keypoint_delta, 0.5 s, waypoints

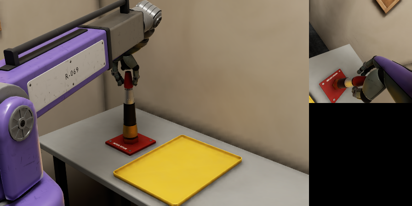R -90 463 1281, 18 98 3, -85 14 51, 36, tips 15 22 122, 24 73 123, 6 73 123, -9 31 78, -18 32 70. Base. Camera 1483, 0 39 92, 100 1 0

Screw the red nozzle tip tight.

R508500488498500560474501489t500500500i500500500m500501500r500500500l500500501 B500500500
